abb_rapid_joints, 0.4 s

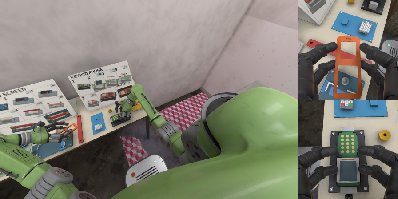R joints -7 -14 61 55 78 -116 52, 495 14 55, 1 64 -77, 100 -1 1, 28, tips 18 -22 130, 18 22 131, -18 25 130, -18 -26 130. L joints 39 2 56 48 110 -153 62, 507 330 110, 24 -65 -72, -94 -34 0, 37, tips 18 27 147, 18 -27 147, -18 -29 147, -18 29 147. Torso joints 700. Base. Camera 95 -31 717, 52 -26 -81, -45 -89 0
T_ROB_R: MoveAbsJ [-6.9,-13.7,61.4,54.9,78.2,-116.0,51.8], vmax, fine, tool0;
T_ROB_R: g_MoveTo 28.5;
T_ROB_R: Set_thumb [18.4,-22.2,130.4];
T_ROB_R: Set_index [18.4,22.3,130.6];
T_ROB_R: Set_middle [-18.4,24.8,130.2];
T_ROB_R: Set_ring [-18.4,-25.9,130.4];
T_ROB_L: MoveAbsJ [38.7,2.4,56.2,47.6,110.3,-152.7,61.9], vmax, fine, tool0;
T_ROB_L: g_MoveTo 37.5;
T_ROB_L: Set_thumb [18.4,26.8,146.8];
T_ROB_L: Set_index [18.4,-26.7,146.7];
T_ROB_L: Set_middle [-18.4,-28.7,146.8];
T_ROB_L: Set_ring [-18.4,28.7,146.8];
Set_torso [700.0];
Set_base [0.0,0.0,0.0];

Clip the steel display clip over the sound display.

T_ROB_R: MoveAbsJ [-6.7,-14.3,62.4,55.0,79.2,-117.1,52.6], vmax, fine, tool0;
T_ROB_R: g_MoveTo 28.6;
T_ROB_R: Set_thumb [18.4,-22.0,130.7];
T_ROB_R: Set_index [18.4,22.5,130.7];
T_ROB_R: Set_middle [-18.4,5.3,123.5];
T_ROB_R: Set_ring [-18.4,-3.5,122.6];
T_ROB_L: MoveAbsJ [38.8,2.1,56.6,47.5,110.6,-152.9,62.1], vmax, fine, tool0;
T_ROB_L: g_MoveTo 37.8;
T_ROB_L: Set_thumb [18.4,27.1,146.6];
T_ROB_L: Set_index [18.4,-26.5,146.7];
T_ROB_L: Set_middle [-18.4,9.3,130.8];
T_ROB_L: Set_ring [-18.4,-9.2,130.8];
Set_base [0.0,0.1,0.0];
